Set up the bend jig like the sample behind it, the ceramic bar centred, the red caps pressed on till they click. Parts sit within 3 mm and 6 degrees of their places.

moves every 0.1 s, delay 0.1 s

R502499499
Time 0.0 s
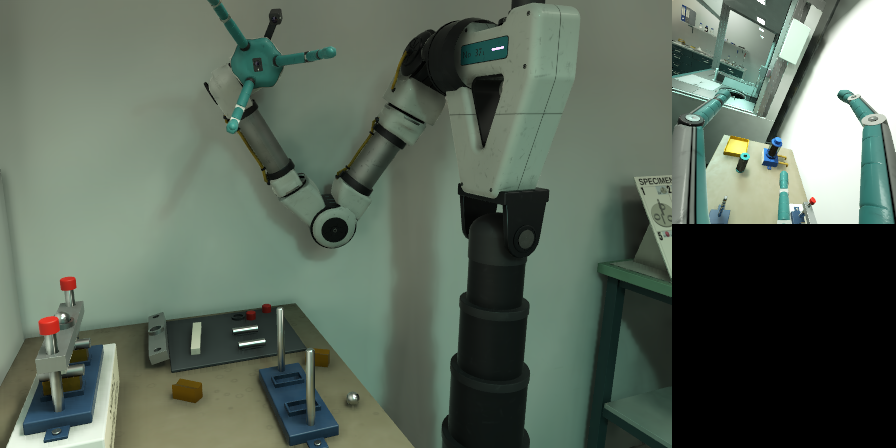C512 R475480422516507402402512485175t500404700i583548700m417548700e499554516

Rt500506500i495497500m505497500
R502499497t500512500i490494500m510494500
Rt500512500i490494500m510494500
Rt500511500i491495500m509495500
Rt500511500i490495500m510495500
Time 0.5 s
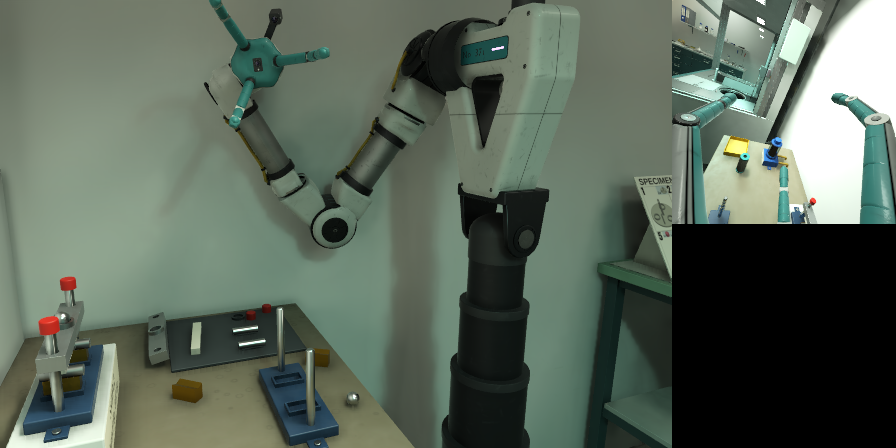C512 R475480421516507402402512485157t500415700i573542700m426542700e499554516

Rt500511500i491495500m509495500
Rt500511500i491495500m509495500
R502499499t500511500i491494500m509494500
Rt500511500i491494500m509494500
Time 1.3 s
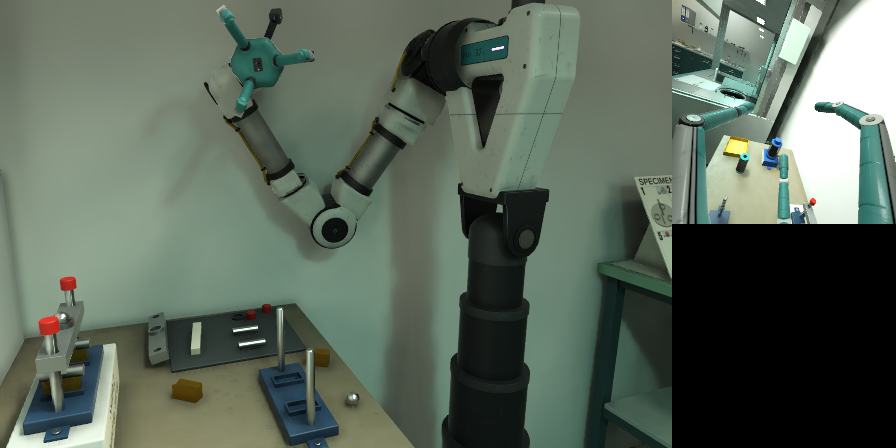C512 R475480421516507402402512485101t500444700i550529700m450529700e499554516

Rt500512500i490494500m510494500
Rt500512500i490494500m510494500
Rt500512500i490494500m510494500
Rt500512500i489494500m511494500
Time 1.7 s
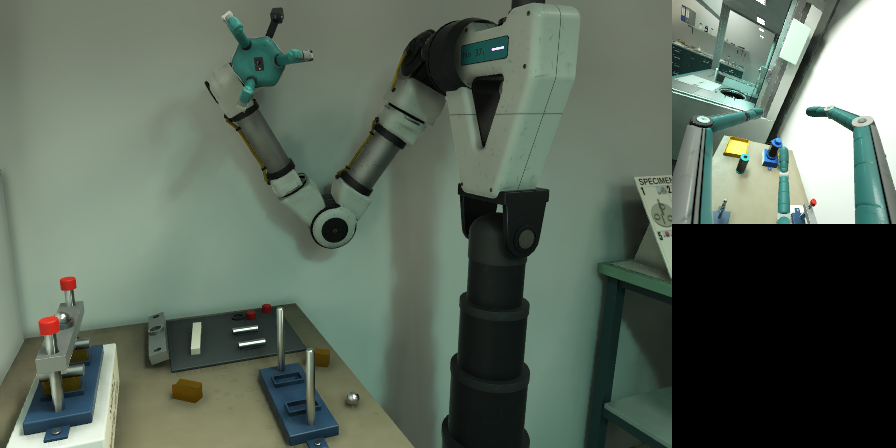C512 R475480421516507402402512485068t500462700i536521700m464521700e498554515

Rt500506500i490494500m510494500
Rt500505500i495497500m505497500 B500503500
Rt500503499i498499499m502499499 B500510500
Rt500508498i493496498m507496498 B500521500
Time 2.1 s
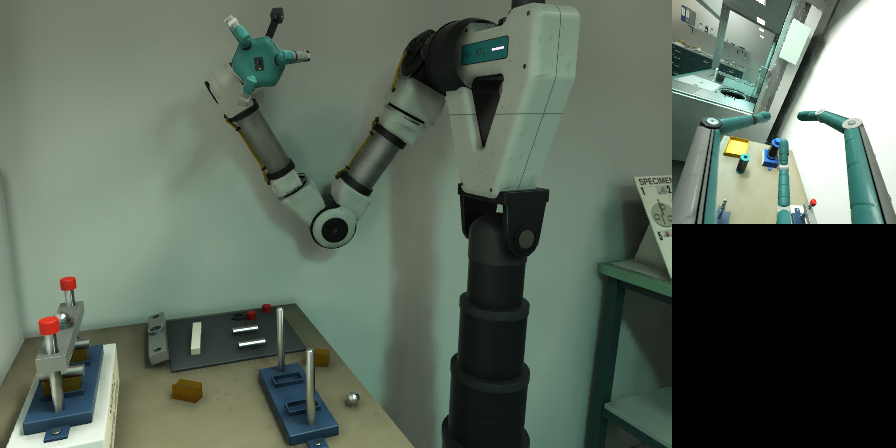C512 R475480421516507402402512485046t500471700i526515700m474515700e499554515

Rt500501500i498499500m502499500 B500533500
Rt500498501 B500543500
B500552500
B500558500
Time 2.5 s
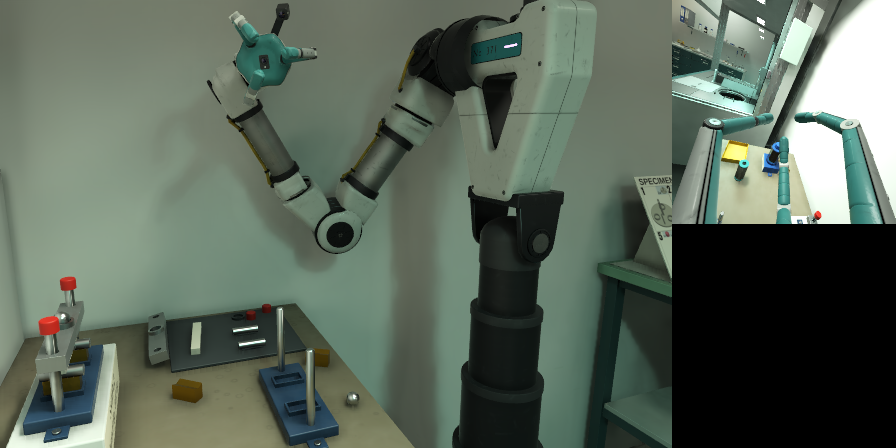C512 R480480409516507402402512485039t500474699i523513699m477513699e503554502

B500562500
B500564500
B500565500
B500564500
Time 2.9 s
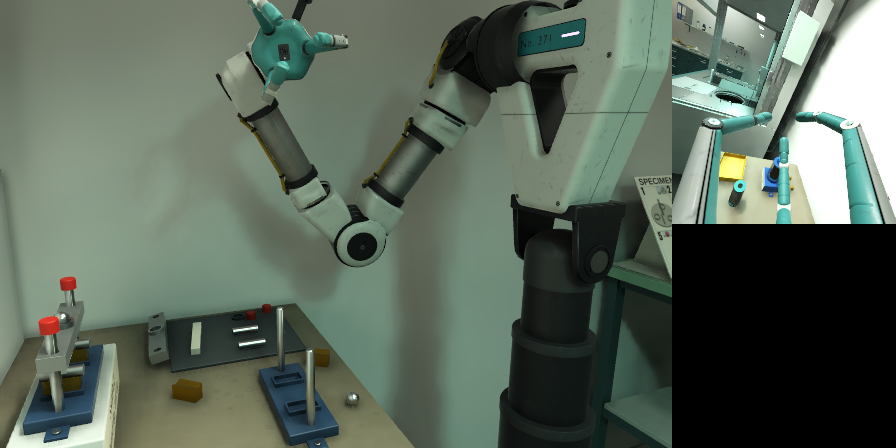C512 R492480379516507402402512485041t500473700i523513700m477513700e515554471

B500562500
B500557500
B500550500
B500541500
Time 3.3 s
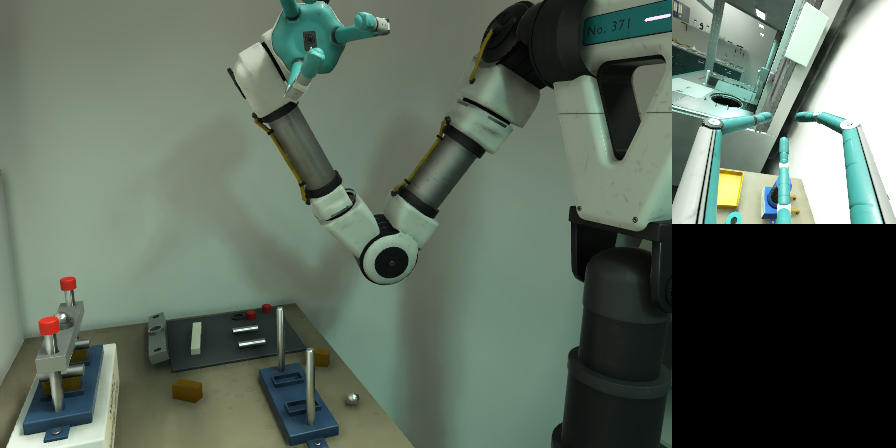C512 R500480358516507402402512485041t500473700i523513700m477513700e523554453

B500531500
B500520500
B500510501
hold
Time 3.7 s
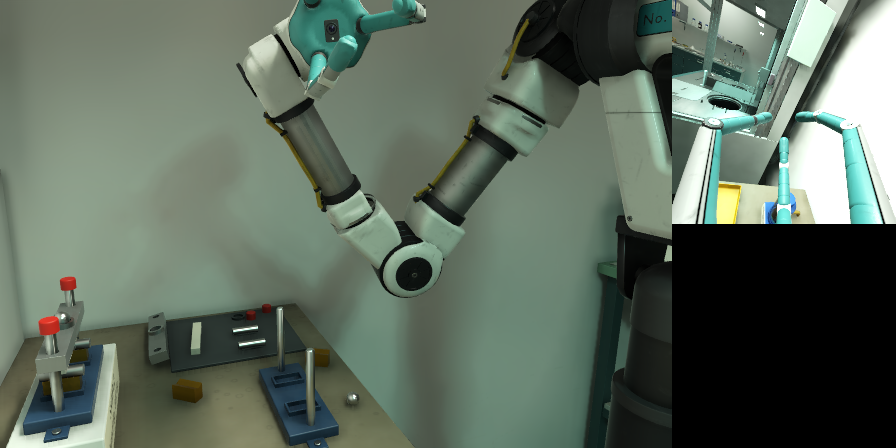C512 R506480344516507402402512485041t500473700i523513700m477513700e528554440

hold
hold
hold
hold
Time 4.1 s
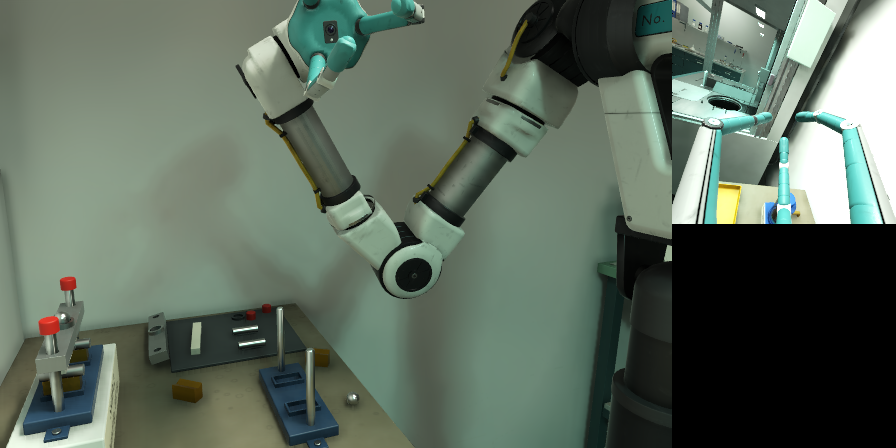C512 R505480345516507402402512485041t500473700i523513700m477513700e528554440

hold
hold
hold
hold
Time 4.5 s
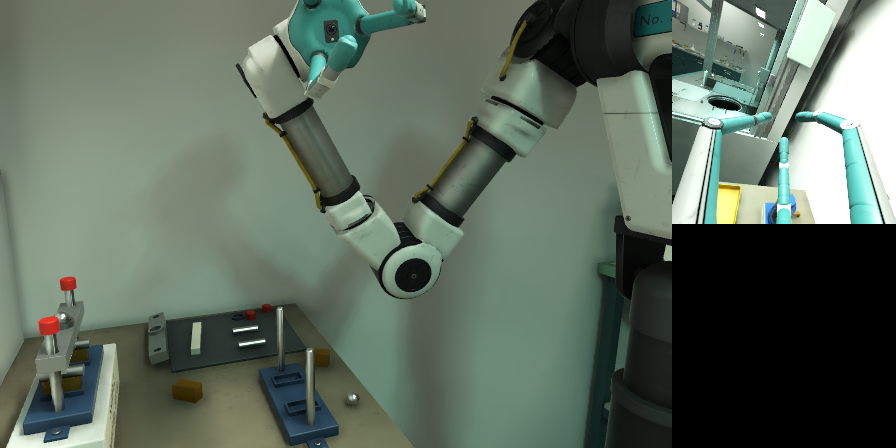C512 R505480344516507402402512485041t500473700i523513700m477513700e528554439

R495504508503501498500
R487509517507502494500
R477517531514504489500
R470522541519505485500
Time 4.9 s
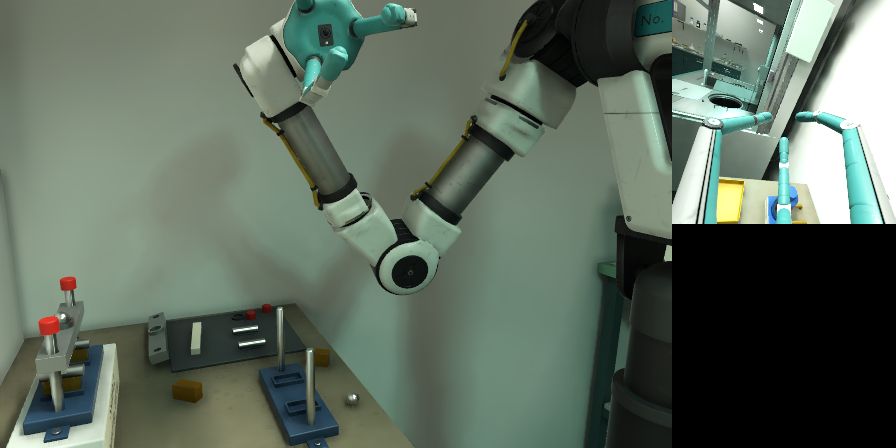C512 R502483348515511402402516487041t500473700i523513700m477513700e527553442

R465526547524508481500e480473550
R463528549527511479500e480468551
R463530548529516478500e481464550
R463532547530519477500
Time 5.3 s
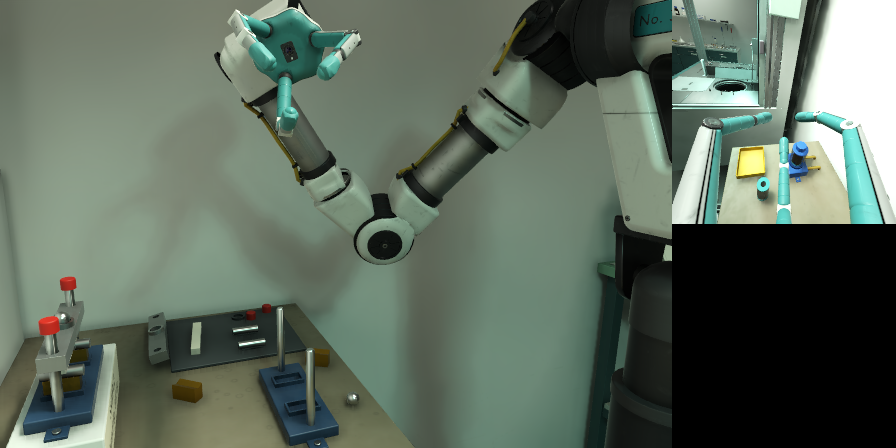C512 R490493364511534407408539504041t500473700i523513700m477513700e521545457

R464533545531523478500e487454558
R465535544531526478500e490450558
R466537543531530480500e494444560
R467541542530533482500e496449549
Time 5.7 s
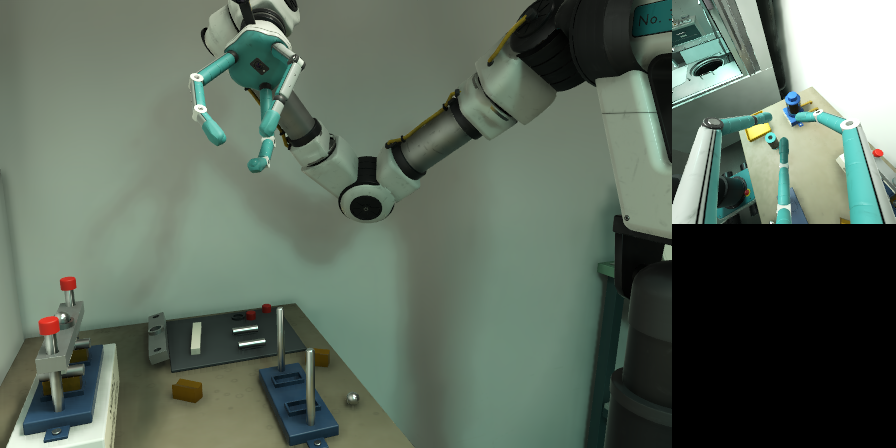C512 R476507380501564423427553543041t500473700i523513700m477513700e516531475

R468543541529535486500
R470545538527536488500e499464528
R471548535525538492500e500470522
R473552534523538495500
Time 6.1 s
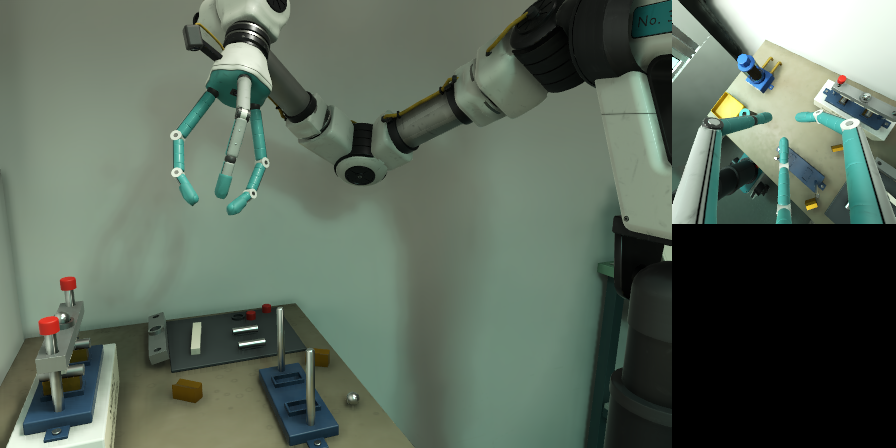C512 R463526397487588454466539586041t500473700i523513700m477513700e514513490

R475556531521537498500
R477559528519536500500
R480560524517533503500
R484560520515530505500
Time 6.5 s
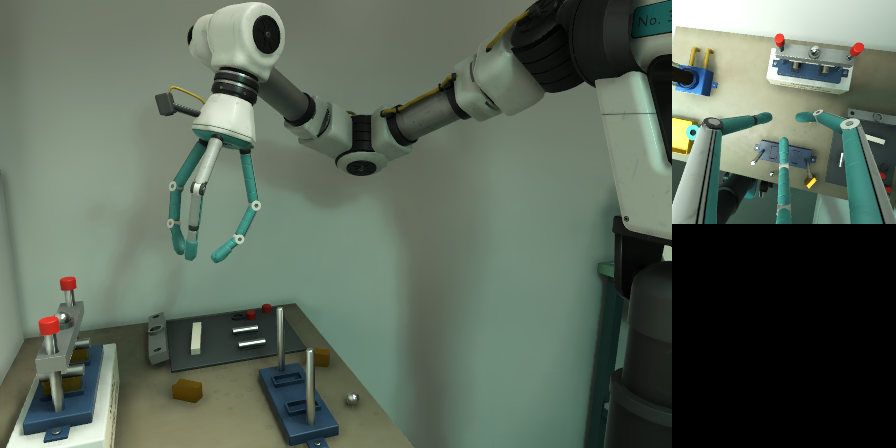C512 R453547409475596484507518598041t500473700i523514700m477513700e514512490

R489553515511523505500
R493543510508517504500
R496526505
R499512502502505502500
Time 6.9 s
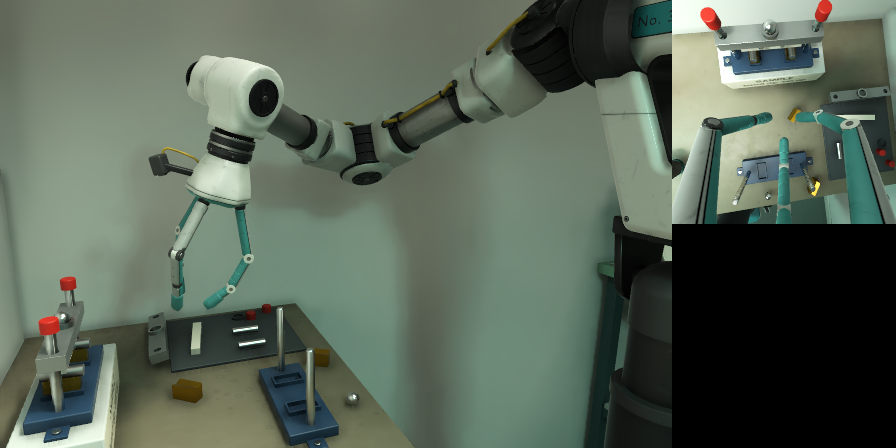C512 R449563415469595500528509596041t500473700i523513700m477513700e515516488

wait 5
R501498499
hold
hold
R499507502e505504502
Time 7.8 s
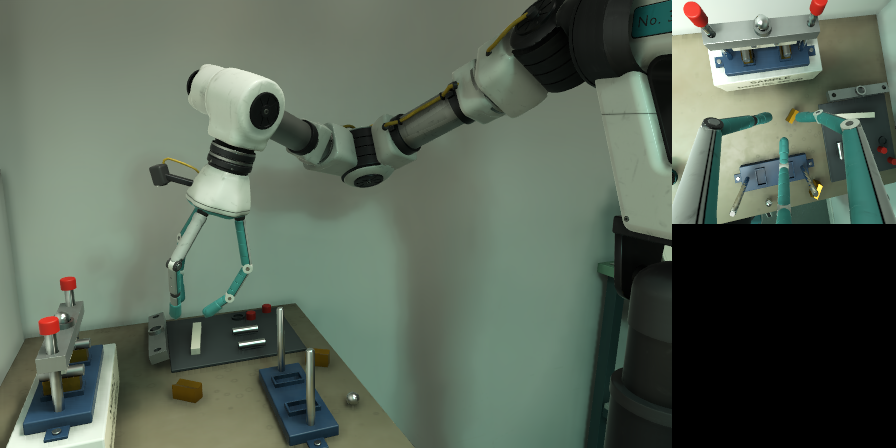C512 R449564415468595501530509595041t500473700i523513700m477513700e515517488

R498518506501500500500
R496533512502500499500
R494543516503501499500
R493547517504501499500
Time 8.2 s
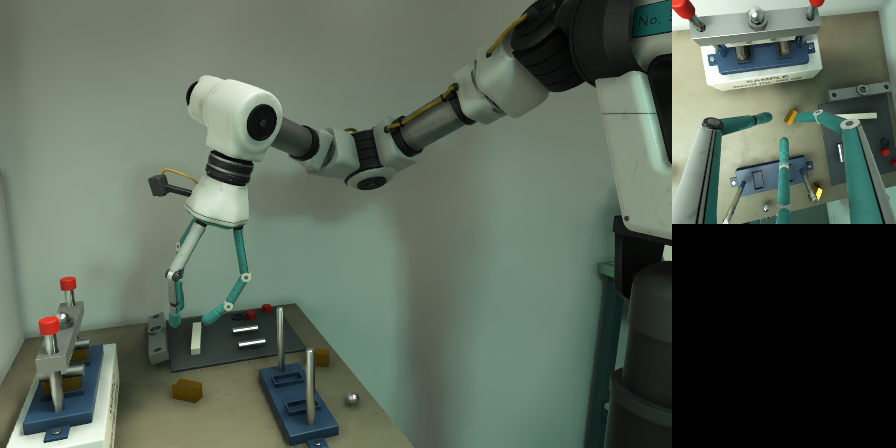C512 R448571417469595503530507595041t500473700i523513700m477513700e518519489

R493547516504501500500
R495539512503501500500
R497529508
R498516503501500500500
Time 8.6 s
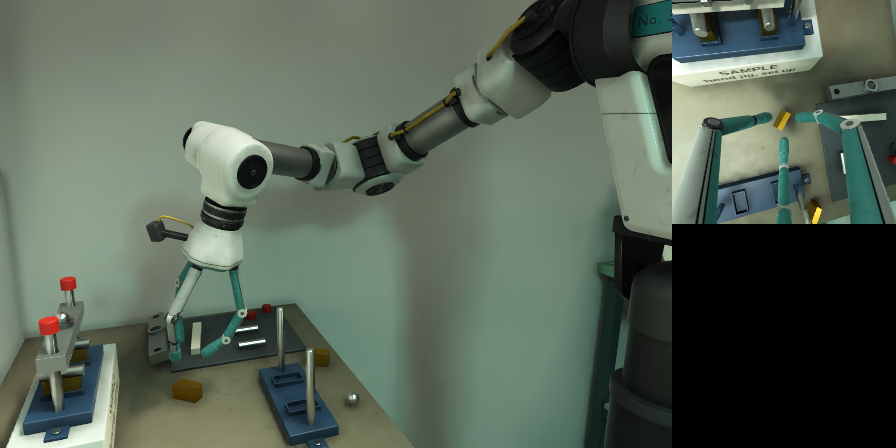C512 R445585423470595507531503595041t500473700i523513700m477513700e520521490

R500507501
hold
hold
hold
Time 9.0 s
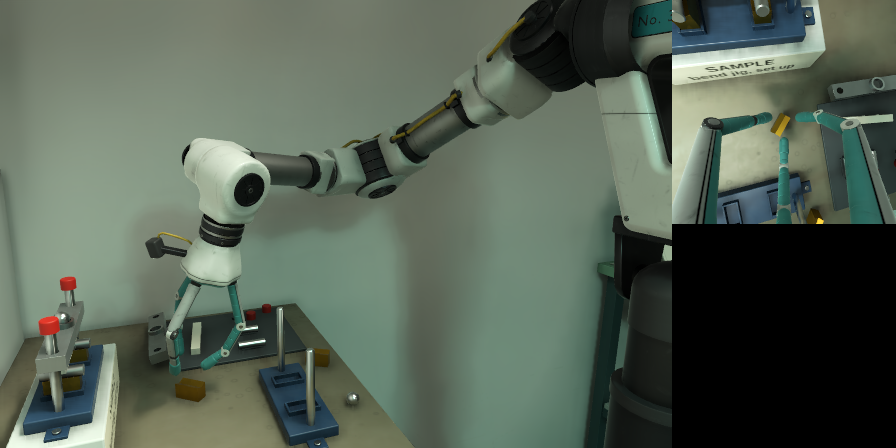C512 R444589424470595507531502595041t500473700i523513700m477513700e520522489

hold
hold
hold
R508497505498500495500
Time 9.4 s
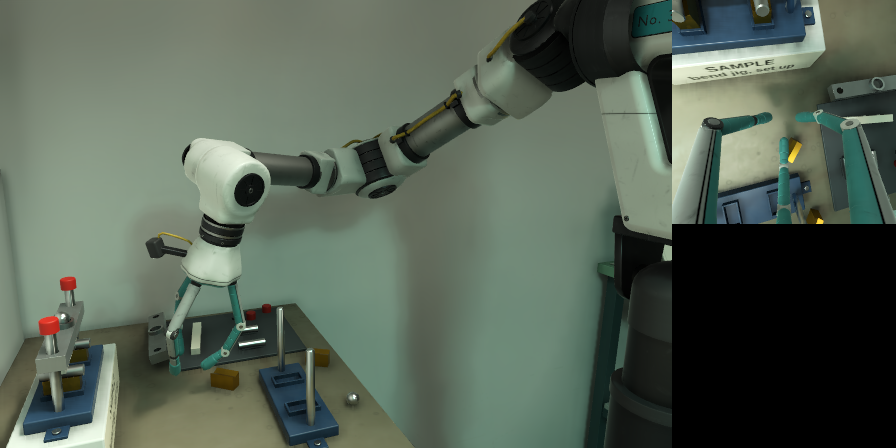C512 R444589424470595507531502595041t500473700i523513700m477513700e520522489

R515495512496500489500
R522493521494500480500e505492512
R526493525492500475500
R523497521492500477500
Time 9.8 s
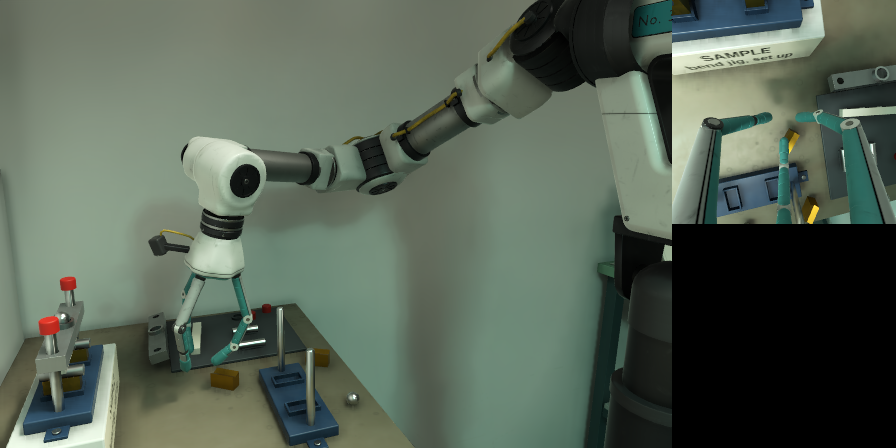C512 R449589427481598504531502595041t500473700i523513700m477513700e521520492

R517501515494500484500
R510503508
hold
hold
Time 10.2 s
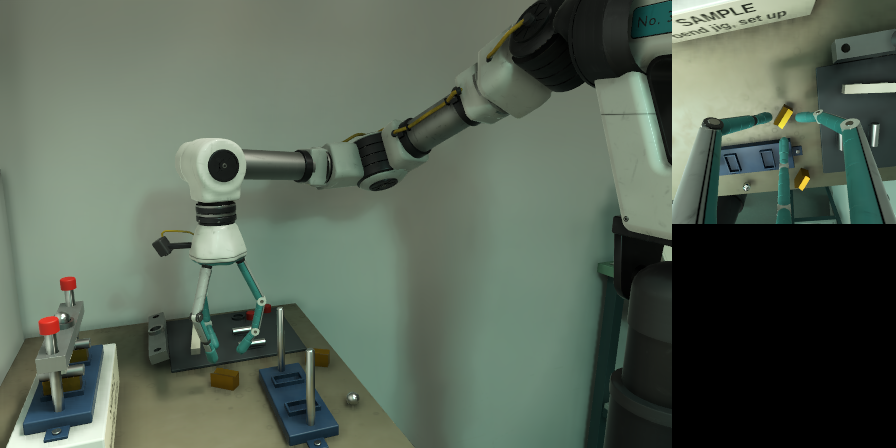C512 R456589433502600497531503595041t500473700i523514700m477513700e522519494

hold
R502506499
R502514498
R502521498
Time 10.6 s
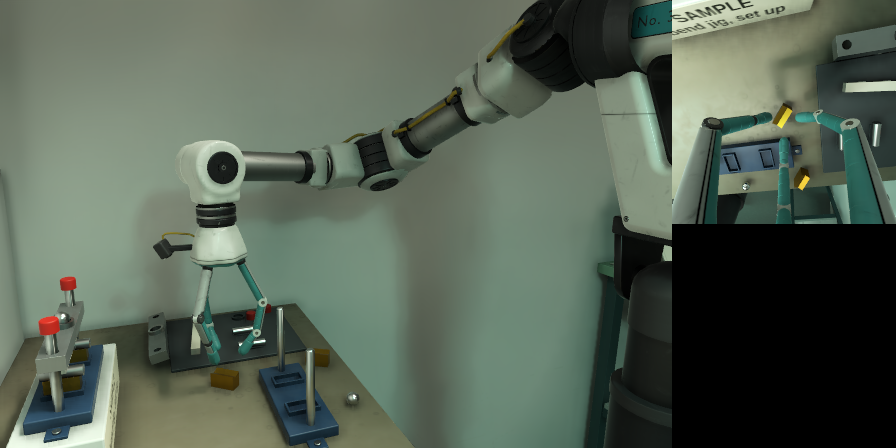C512 R457590433502600497532502595041t500473700i523514700m477513700e522519494

R501522499500500500500
R501520500
R502517500
R502510499
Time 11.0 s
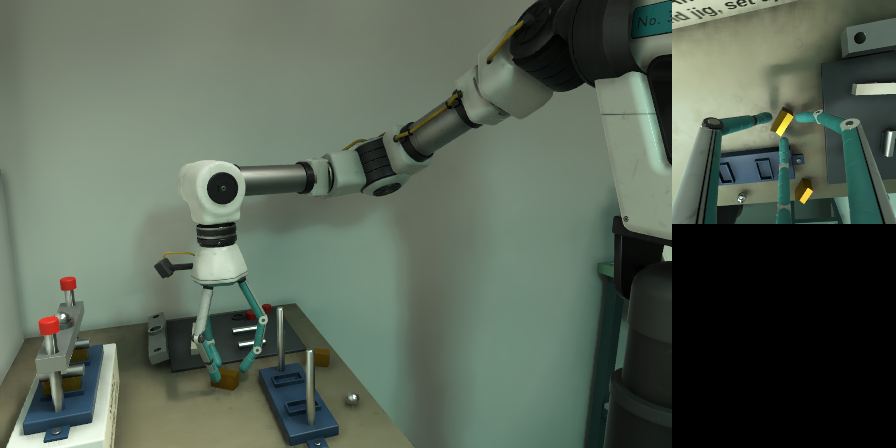C512 R457598433503600497532502595041t500473700i523514700m477513700e523522493

hold
hold
R501499500t500503500i497498500m503498500
Rt500509500i493496500m507496500
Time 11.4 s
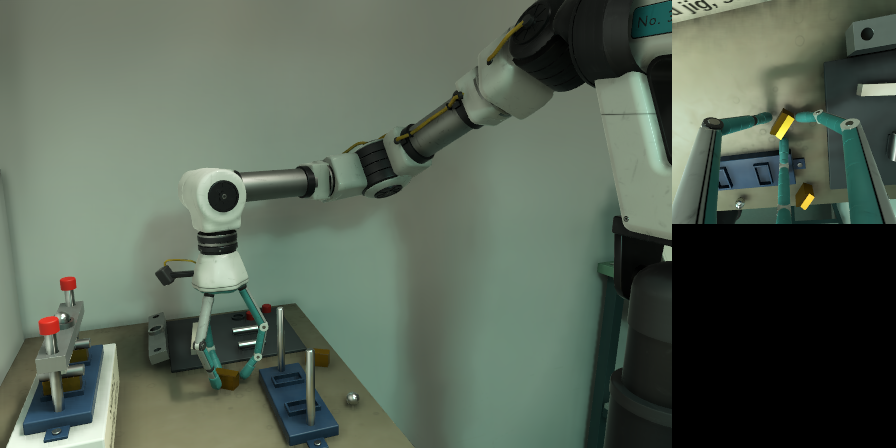C512 R457600433503600497532502595041t500473700i523513700m477513700e523523492

Rt500513500i489494500m511494500
Rt500504499i495497499m505497499
Rt500507497i491494497m509494497
Rt500508496
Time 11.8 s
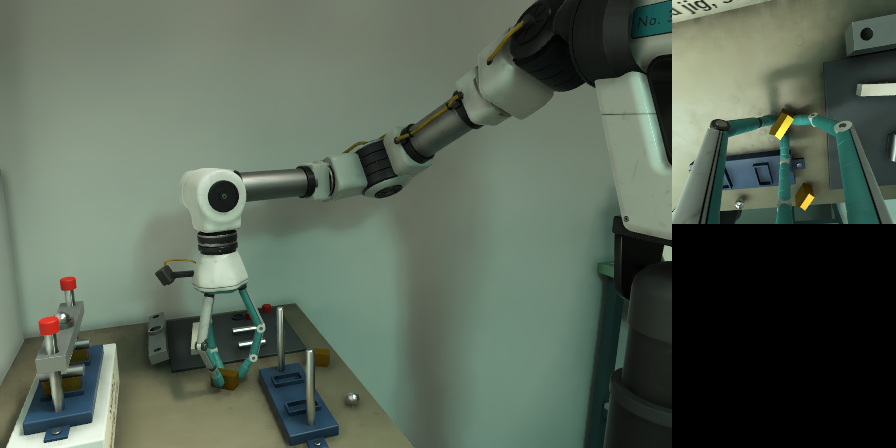C512 R457600433503600497532502595025t500480700i515510700m485510700e523523492

Rt500510497i494494497m506494497
Rt500509498i496494498m504494498
Rt500508498i497493498m503493498
hold
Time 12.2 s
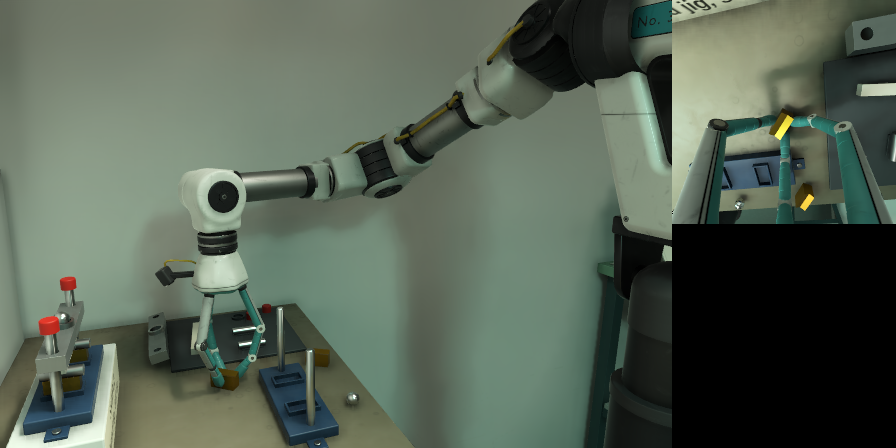C512 R457600433503600497532502595021t500481699i512509698m488509698e524523492

hold
R501486499i494495498m506495498
R502472499
R504454499
R509442498500498500500e497482510
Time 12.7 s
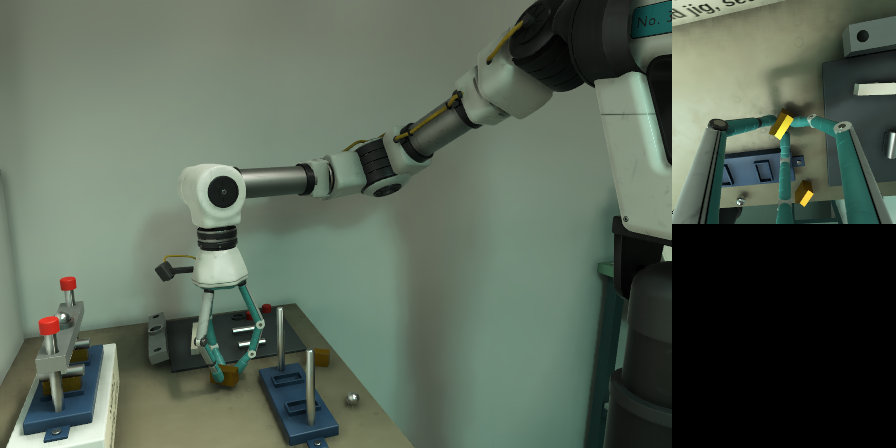C512 R457595433502600496532503595020t500481699i511509698m489509698e523520494

R515438498498488502500e502478516
R522440497496476503500
R527449497495465504500
R531458497494460504500
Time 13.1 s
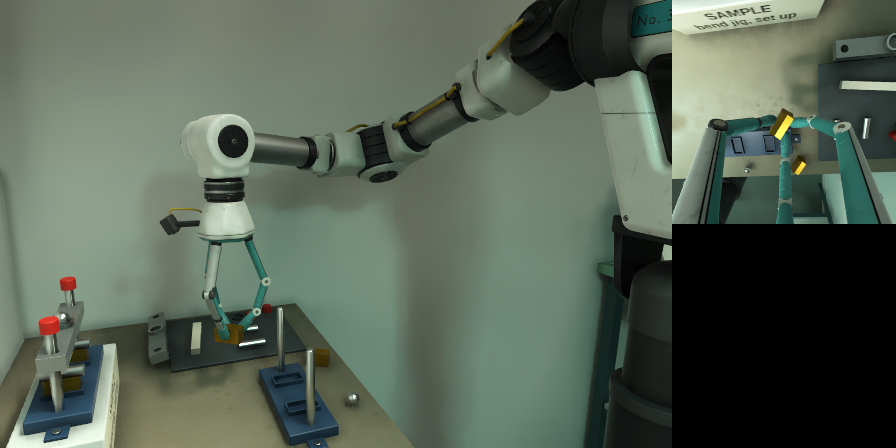C512 R460578432501600495521505598019t500481699i511509698m489509698e523514498

R539471495493460502500
R545485495493463501500
R542512494495474500500
R533537495
